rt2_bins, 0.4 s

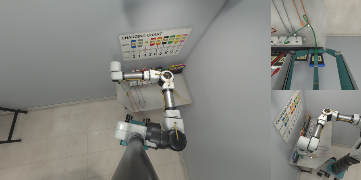R 463 252 166, 16 6 -99, 17 98 9, 11, tips 0 -11 199, 10 7 199, -11 7 198. Base. Camera 39 9 1077, 35 7 -93, 20 -98 0

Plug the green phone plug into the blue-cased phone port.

0 148 139 124 128 128 128 254 128 128 128 128 128 128 128 128 128 128 128 128
